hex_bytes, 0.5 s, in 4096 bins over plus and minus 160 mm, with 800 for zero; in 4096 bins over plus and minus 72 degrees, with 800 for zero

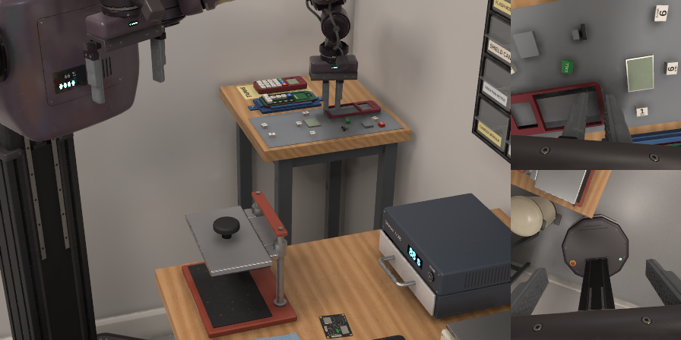R -207 523 1267, 0 100 0, -71 0 -71, 110. L 179 844 1905, 0 100 1, -100 0 -5, 17. Base. Camera 880, 0 47 88, 100 1 0

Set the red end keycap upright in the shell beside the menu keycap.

7FA8007FE80080080000094E66E84A7FF80E866D83800800800
